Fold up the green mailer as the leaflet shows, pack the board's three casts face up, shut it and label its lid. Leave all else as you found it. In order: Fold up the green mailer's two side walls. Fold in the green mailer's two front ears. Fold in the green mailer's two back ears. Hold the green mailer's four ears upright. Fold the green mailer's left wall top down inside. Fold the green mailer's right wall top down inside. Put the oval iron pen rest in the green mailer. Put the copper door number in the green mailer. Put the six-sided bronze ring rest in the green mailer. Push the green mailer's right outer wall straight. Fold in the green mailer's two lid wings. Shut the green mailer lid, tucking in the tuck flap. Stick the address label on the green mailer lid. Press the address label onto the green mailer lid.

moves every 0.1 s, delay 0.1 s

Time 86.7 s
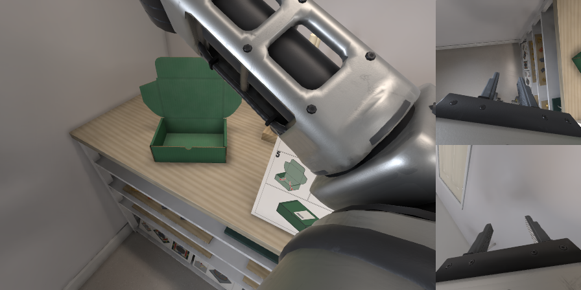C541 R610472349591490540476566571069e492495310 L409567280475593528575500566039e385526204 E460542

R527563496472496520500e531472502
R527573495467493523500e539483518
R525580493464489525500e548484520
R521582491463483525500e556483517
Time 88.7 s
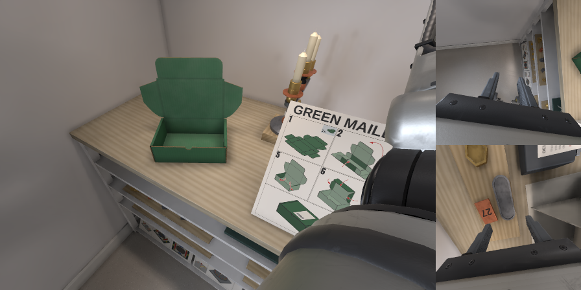C541 R634586331500600500452500412072e573492324 L409567280475593528575500566039e385526204 E460542

hold
hold
R501499500
hold
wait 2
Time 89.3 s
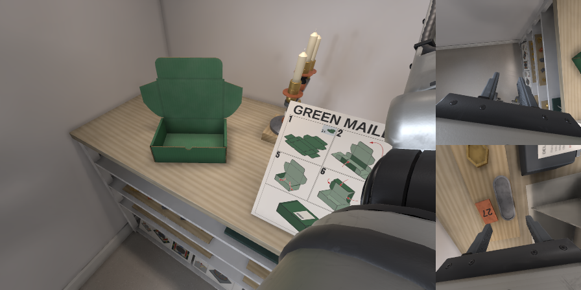C541 R634585331500600500452500412072e573492324 L409567280475593528575500566039e385526204 E460542

R506518498
R512537496
R515545495500501500500e527526498
R514543495e526526496
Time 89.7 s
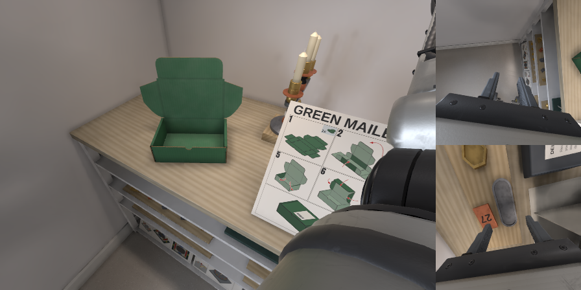C541 R637595330500600500452500413072e577497325 L409567280475593528575500566039e385526204 E460542

R508539497500501500500e521525497
R504535499
R502526500
R500518499
